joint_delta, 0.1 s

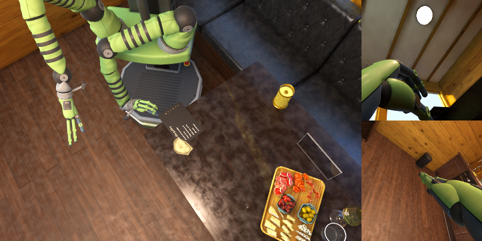R joints -14 25 -12 126 -135 16 104, 606 -224 121, 14 -23 -96, 93 36 5, 31, tips 63 122 85, 27 162 112, 4 174 119. L joints -63 110 -31 92 133 -111 -15, 446 140 1, 24 97 2, 0 2 -100, 42, tips 15 -13 146, 23 -70 144, 6 -71 144. Torso joints 404. Camera 1044 463 1417, -37 -12 -92, -18 98 -6

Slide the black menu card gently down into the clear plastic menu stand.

R500500500500500500500499t500500500i500499500m500499500 L509501493509496512508491t499495500i500504500m500505500
